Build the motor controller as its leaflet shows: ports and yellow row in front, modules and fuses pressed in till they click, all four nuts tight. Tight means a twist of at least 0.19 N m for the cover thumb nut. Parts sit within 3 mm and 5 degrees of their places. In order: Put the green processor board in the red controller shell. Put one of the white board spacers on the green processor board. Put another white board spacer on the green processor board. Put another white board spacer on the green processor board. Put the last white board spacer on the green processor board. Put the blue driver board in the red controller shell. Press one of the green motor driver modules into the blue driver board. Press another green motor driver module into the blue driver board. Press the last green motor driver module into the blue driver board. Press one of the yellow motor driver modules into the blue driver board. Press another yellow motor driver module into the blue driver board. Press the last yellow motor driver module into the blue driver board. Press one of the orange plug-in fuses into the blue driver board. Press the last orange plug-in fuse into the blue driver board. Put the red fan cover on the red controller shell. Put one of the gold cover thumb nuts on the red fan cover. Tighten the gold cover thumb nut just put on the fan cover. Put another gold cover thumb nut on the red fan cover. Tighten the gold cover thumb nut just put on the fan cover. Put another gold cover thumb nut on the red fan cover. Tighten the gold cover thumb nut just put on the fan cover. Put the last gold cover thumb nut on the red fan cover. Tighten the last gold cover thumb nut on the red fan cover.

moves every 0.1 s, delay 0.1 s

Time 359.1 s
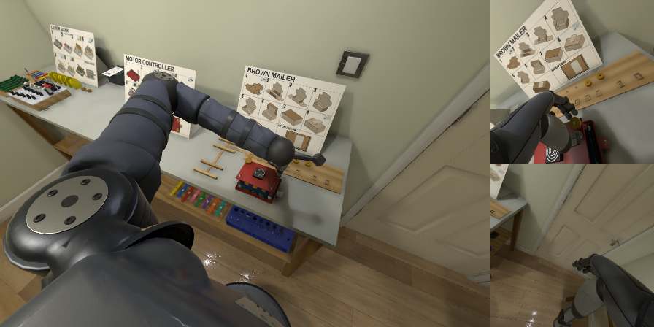C551 R634573226500600500562500578096t515488623i521606624m504606625r487607622l472604602e604583156 L528632356501600497489497401030t515476624i524431626m506430625r490460566l479461559e451559357 E538550

L500500499500464501500
L499501499499485502500
hold
hold
Lt500499500i500504499m500502500
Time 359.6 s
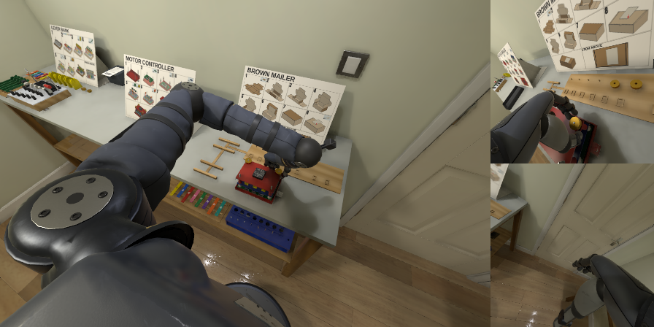C551 R634573226500600500562500578096t515488623i521606624m504606625r487607622l472604602e604583156 L528632356501600497541497409030t515476624i524431626m506430625r490460566l479461559e463564356 E538550

L501500499500501500500t500491500i500506499m500505500
L501500500500502500500i500506500
L500500500500503500500t500496500i500501500m500505500
L499500500500504500500t500502500m501500500
L499500500500508500500t502487496i499507498m500507498r500500499l500500499e496494501
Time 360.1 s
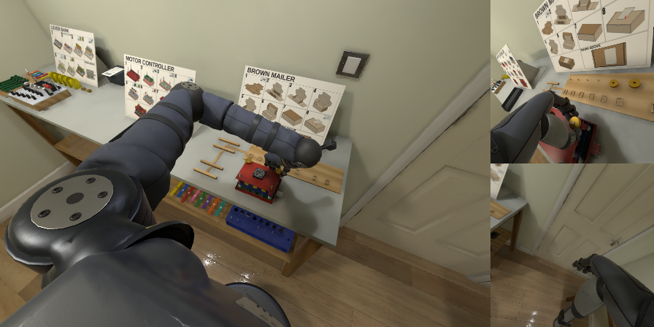C551 R634573226500600500562500578096t515488623i521606624m504606625r487607622l472604602e604583156 L528632356501600497538497408020t515470624i524435626m506435625r490460566l479461559e463564356 E538550

L500500500500525500500t503471489i498515496m500513494r500500497l500500497
L500500500500543499500t505461481i497520493m499519491l501500497
L500499500500552499500r500500497e458486500
L500499501500553500500t505462481i496519492m499519491r500500497l501499498
L500499501500554500500t505463481l500500498e455485495
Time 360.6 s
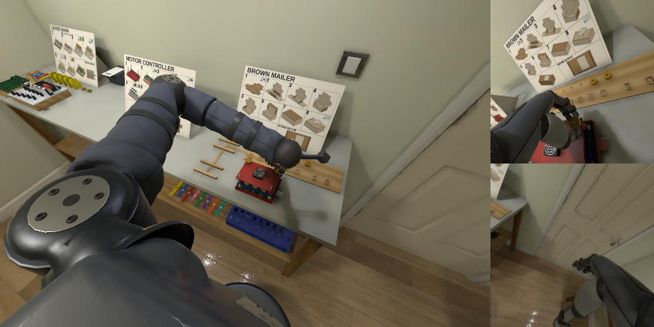C551 R634573226500600500562500578096t515488623i521606624m504606625r487607622l472604602e604583156 L528632356499600497484497401015t515467623i525437625m506437625r490460563l479461556e451559357 E538550

L500499501500553499500t505464482i496519493r500500497l500500498
L500499500500549499500t505466483i497517493m500517492r500500497l500500498
Re500500501 L500499500499545500500t504468485i497516494m500515493l500499498e485480496
L501499500499539500500t504470487m500515494r500499497l500499498
L501499500500532499500t503471488i497516495m499515494l500499498e504478500
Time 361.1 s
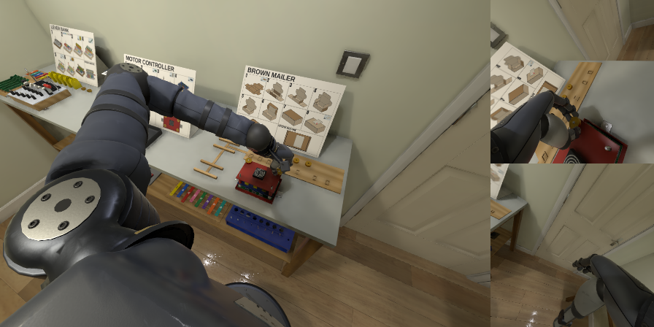C551 R634572226500600500562500578096t515488623i521606624m504606625r487607622l472604602e604583156 L528632356497600499412496453015t515467624i524437625m506437625r491460559l479460553e434551354 E538550

L501499500500527499500t503472488i498515495m499514494
L501499500500524500500i498514495r499499499l500499499e506492501
L501500501500524500500t503474489i498513495m500512494e501508501
L501500501500526500500t502475490m501511495r499498499e496520500
L501499501500529500500i498512496
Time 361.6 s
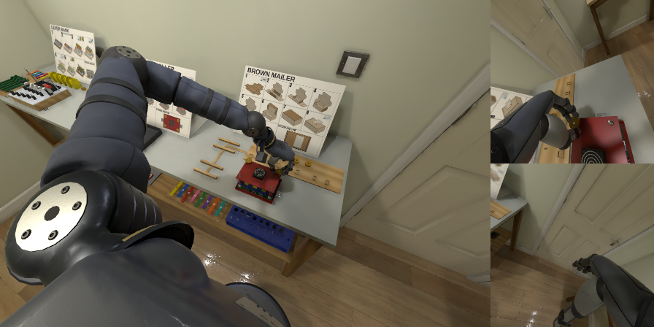C551 R634573226500600500562500578096t515488623i521606624m504606625r487607622l472604602e603584156 L528633356497600500400497502015t515468624i524437625m505438625r490458556l478459551e435546354 E538550

L501499500500530500500t501473489i498513495
L501499500500533500500t501472488i497514495m500513494
L501499500500540500500
L501499500499547500500e531512505
L501500500499552500500
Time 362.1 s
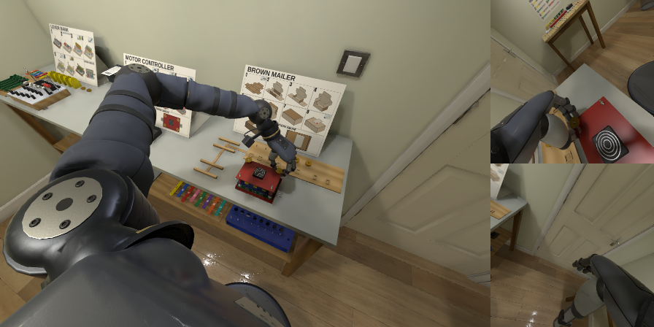C551 R634572226500600500562500578096t515488623i521606624m504606625r487607622l472604602e604583156 L528631356498600502418497558016t516468624i524437625m506437625r490457556l478458551e440555355 E538550

L501500499500554500500t502471487i498515494
L501499499500554500500e548503502
L501499499500554501500
L501499499501555501500t501470487i497515495
L500499498501555501500m499514494e542498495
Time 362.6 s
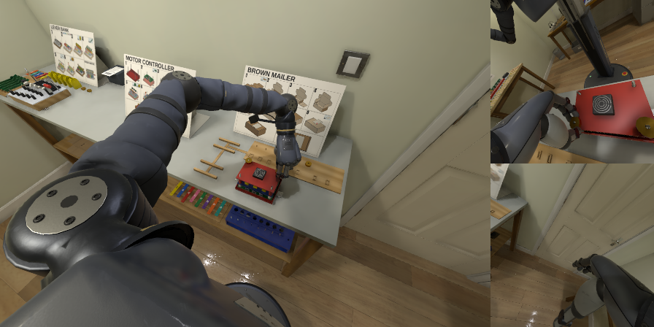C551 R634572226500600500562500578096t515488623i521606624m504606625r487607622l472604602e604583156 L528632356501600503500497600015t516467624i525437625m506437625r490457556l478458551e462558357 E538550

L500499498501554501500
L500499499501554502500i496515495e532495494
L500499499501554502500
L500499499500548501500t502472488m500513494e517492496
L500499499500528501500
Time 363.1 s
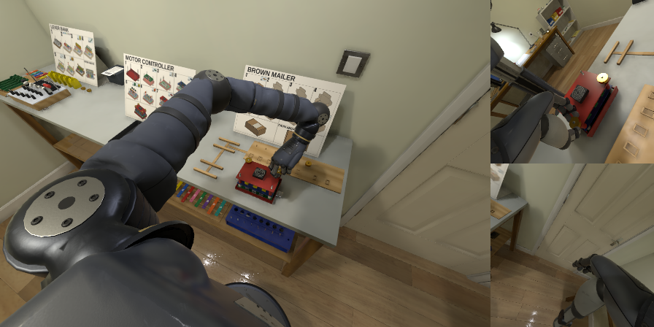C551 R634572226500600500562500578096t515488623i521606624m504606625r487607622l472604602e604583156 L528632356503600501584497555015t515467624i525437625m506437625r490457556l478458551e479556354 E538550

L500499499501510501500
Lt502473489
hold
Lt501482494i498510497m500509497
L500499499500499500500t500496499i499502499m500502499
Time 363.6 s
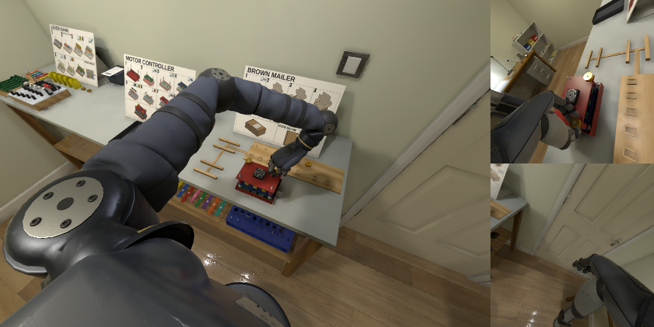C551 R634573226500600500562500578096t515488623i521606624m504606625r487607622l472604602e604584156 L528632356502600501595497532015t515467624i524437625m506437625r490457556l478458551e481555353 E538550

L500500499500498500500t500501500i500499500m500499500
L500500499500495500500t500502500i500498500m500498500
L500500499500488500500t500503500i500497500m500497500
L500500500500471500500t500506500i500495500m500495500r500500501l500500501
L499500501500456500500i499495500m500496500r500502504l500500503e486507504
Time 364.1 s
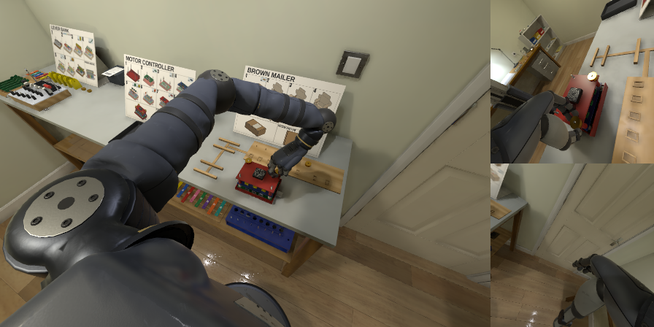C551 R634573226500600500562500578096t515488623i521606624m504606625r487607622l472604602e604584156 L529632356502600501589497545022t515471624i525433625m506434625r490457556l478458551e480556354 E538550

L499500501500449500500i499498500r500501503l500501503
L499500501500447500500r500502506l501502506e472505506
L498499501500447500500r500501505l501501503
L498499501500448499500r500500504l500500503e459500505
L499500500500448499500r500500502l500500502
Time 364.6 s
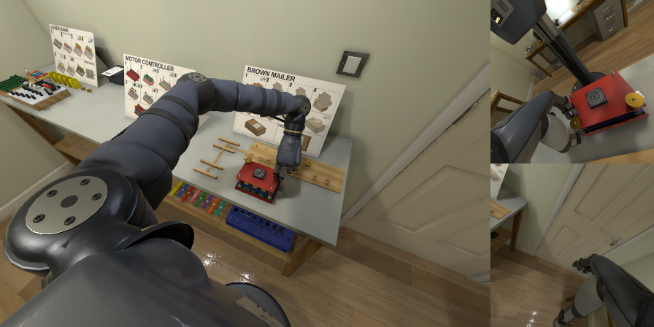C551 R634572226500600500562500578096t515488623i521606624m504606625r487607622l472604602e604583156 L528632356500600503516497599030t515476624i524430625m506431625r490460563l479460557e468559356 E538550

L499500500500448500500r500500502e455497501
L499501500500448500500
L499500500500448499500r500500502e454493496
L499500500500448499500l501501501
L499499500501451499500e465486494
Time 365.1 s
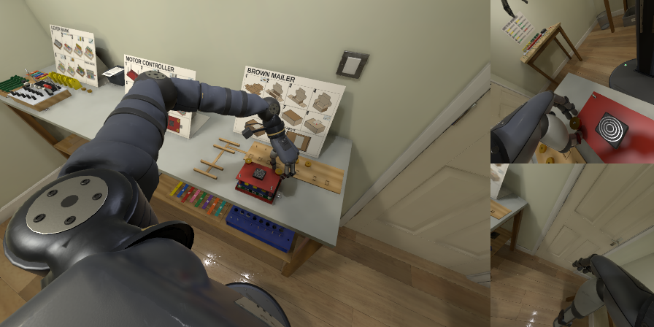C551 R634573226500600500562500578096t515488623i521606624m504606625r487607622l472604602e603584156 L528633356497600502428497570030t515476624i524430625m506431625r490460566l478460559e445558356 E538550

L500500499501459499500e478480497
L500499498500467499500
L500500499500471500500e494480498
L500500499500473500500
L500500499500474500500e496495499
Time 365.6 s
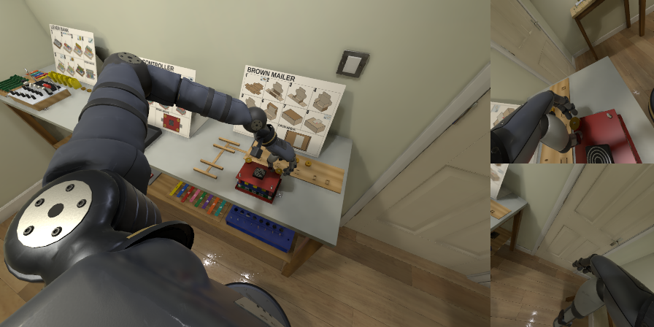C551 R634572226500600500562500578096t515488623i521606624m504606625r487607622l472604602e604583156 L528632356497600500401497509030t515476624i524430625m506431625r490460566l479461560e435547354 E538550

L500499499500474500500
L499500500500473500500
L499500500500470500500
L500500500500464500500
L501500500500459499500
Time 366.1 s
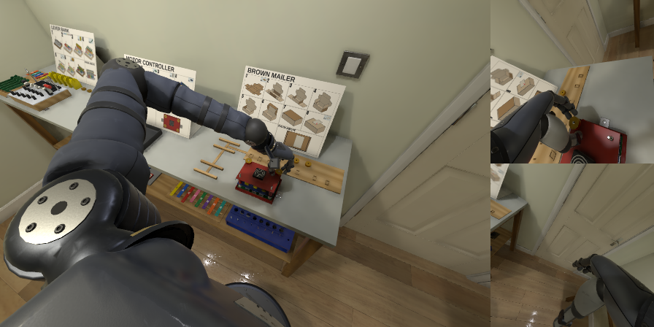C551 R634573226500600500562500578096t515488623i521606624m504606625r487607622l472604602e604584156 L528633356497600498409496459030t515476624i524430625m506431625r490460566l479461560e433550354 E538550

L502500500501454499500e523515505
L501500500501449500500
L501500500500447501500e543511507
L501500499500447501500
L501500499500448501500
